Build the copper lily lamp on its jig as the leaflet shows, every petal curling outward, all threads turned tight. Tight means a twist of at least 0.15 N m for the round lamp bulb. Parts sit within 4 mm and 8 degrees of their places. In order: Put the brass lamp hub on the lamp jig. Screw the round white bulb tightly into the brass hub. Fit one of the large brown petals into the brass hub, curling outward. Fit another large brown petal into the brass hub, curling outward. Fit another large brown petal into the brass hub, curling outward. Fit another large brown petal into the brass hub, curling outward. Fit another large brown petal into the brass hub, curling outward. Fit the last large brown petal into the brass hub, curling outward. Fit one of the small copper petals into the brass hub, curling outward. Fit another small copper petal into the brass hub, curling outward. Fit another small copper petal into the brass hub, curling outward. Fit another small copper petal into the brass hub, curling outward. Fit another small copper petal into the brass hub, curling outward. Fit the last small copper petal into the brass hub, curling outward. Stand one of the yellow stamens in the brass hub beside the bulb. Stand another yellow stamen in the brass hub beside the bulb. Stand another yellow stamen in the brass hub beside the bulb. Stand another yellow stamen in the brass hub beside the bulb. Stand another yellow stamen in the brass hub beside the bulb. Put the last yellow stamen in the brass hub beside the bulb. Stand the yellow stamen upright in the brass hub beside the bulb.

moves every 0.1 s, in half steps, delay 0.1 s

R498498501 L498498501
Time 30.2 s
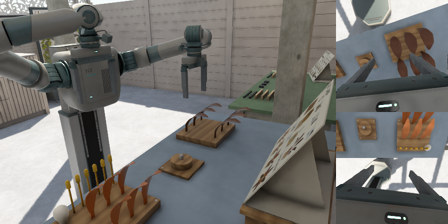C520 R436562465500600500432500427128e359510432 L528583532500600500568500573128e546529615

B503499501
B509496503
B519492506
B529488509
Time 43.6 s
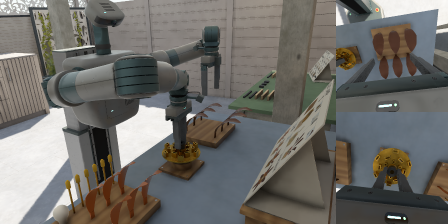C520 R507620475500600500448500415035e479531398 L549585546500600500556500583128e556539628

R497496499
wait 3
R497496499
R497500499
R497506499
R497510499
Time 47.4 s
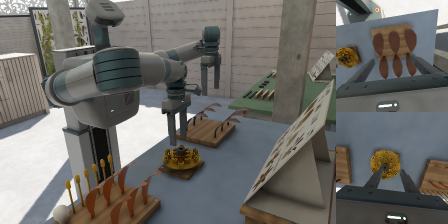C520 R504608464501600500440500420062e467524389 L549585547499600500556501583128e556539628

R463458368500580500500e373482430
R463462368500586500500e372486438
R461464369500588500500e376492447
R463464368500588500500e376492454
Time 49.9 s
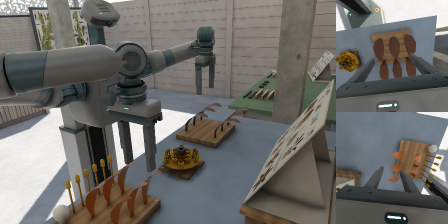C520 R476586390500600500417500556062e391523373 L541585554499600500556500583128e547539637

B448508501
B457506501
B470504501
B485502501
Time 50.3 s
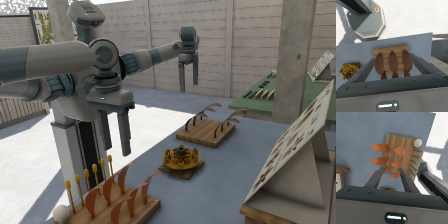C520 R459585407501600499417501556062e376523389 L524585571500600499555500583128e530539652

hold
hold
hold
hold
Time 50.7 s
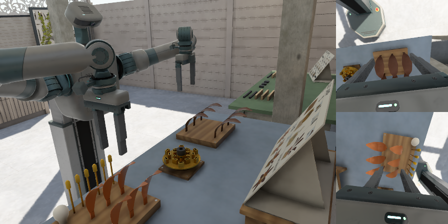C520 R458586409500600500417500556062e374523391 L522585573500600500555500583128e528539655

hold
hold
hold
hold
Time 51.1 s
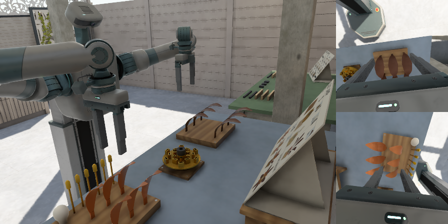C520 R457585409501600500417501556062e373523391 L521585573500600500555500583128e527539655

R476502496
R449504489
R413508480
R389516471
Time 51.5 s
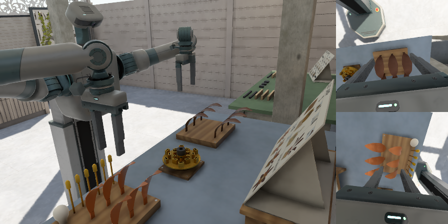C520 R454586408500600500417500556062e371524391 L522585573500600500555500583128e527539655

R372530465
R366546464
R372568465
R384588470
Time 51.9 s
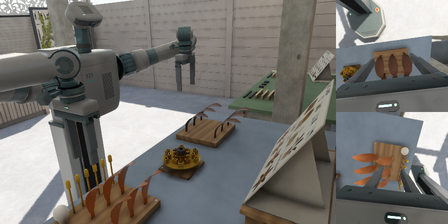C520 R435590403501600500417501556062e351533391 L521585573500600500555500583128e527539655

R404610476501502502500
R425624484
R450632491
R471630494
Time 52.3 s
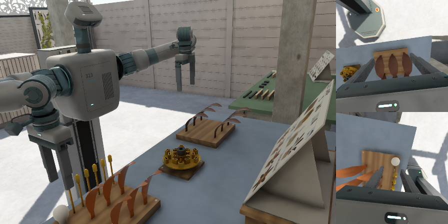C520 R419607399501600500417500556062e333546395 L521585573500600500555500583128e527539655

R485616498e495520503
R493598500498500501500e504508500
R497572502
R498552501
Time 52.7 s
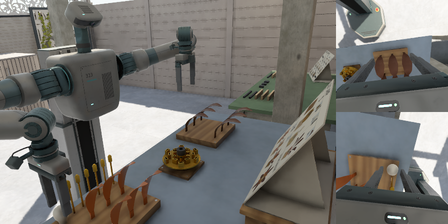C520 R415627398500600501417500556062e330550396 L521585573500600500555500583128e528539655

R498528501
R498514501
hold
hold
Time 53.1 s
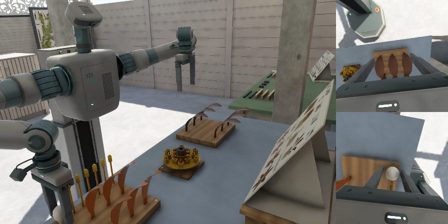C520 R415633398500600500417500556062e331551395 L521585573500600500555500583128e527539655

hold
hold
hold
R499498503
R501498502
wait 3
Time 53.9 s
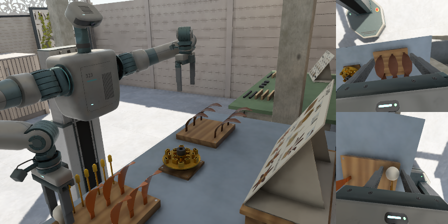C520 R415634398500600500417500556062e331551395 L521585573500600500555500583128e527539655

hold
R499498503500500500494
hold
R499498503500500500494
hold
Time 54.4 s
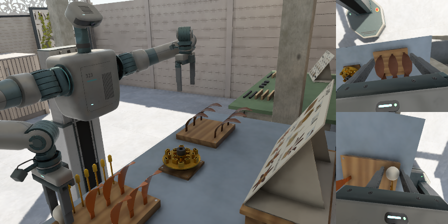C520 R415634398500600500417500556050e332551395 L521585573500600500555500583128e527539655

R498498501500500500494
hold
R498498501500500500494
hold
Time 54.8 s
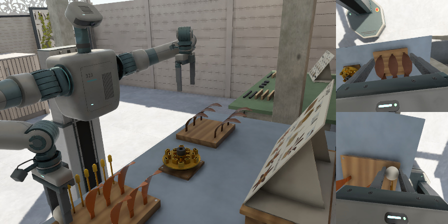C520 R415634398500600500417500556044e332551395 L521585573500600500555500583128e527539655

R498498501500500500494
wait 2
R498474501
R498446501
R499406503
R499378503
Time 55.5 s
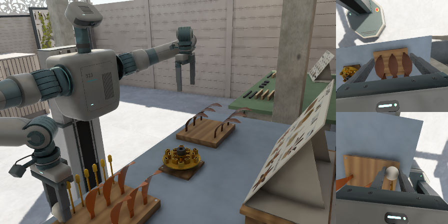C520 R415629398500600500417500556044e331551395 L521585573500600500555500583128e527539655

R500356504500498500500
R504348507500494500500
R521350520500484500500e536446490
R543364540501472502500e561434482
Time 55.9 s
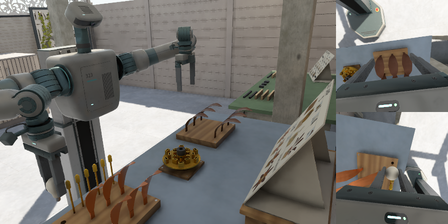C520 R416606398501600500416501555044e330548396 L521585573500600500555500583128e527539655

R569394561499452503500e586422476
R589432577499436503500e611424475
R599466587500422500500e620432479
R600492589502414499500e621444483
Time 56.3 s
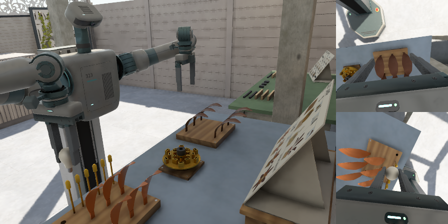C520 R427590407500600499405500530044e342536393 L521585573500600500555500583128e528539655

R600506589502410499500e625454487
R599514587502408499500e630464491
R599516587502406499500e633470496
R599518587502406499500e635476503
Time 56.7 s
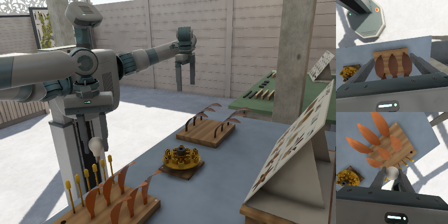C520 R444591422499600499402499480044e363528390 L521585573500600500555500583128e528539655

R600516584501406497500e636482509
R598516585501406497500e638488515
R598516585501406497500e636494521
R598516585502406499500e638498527
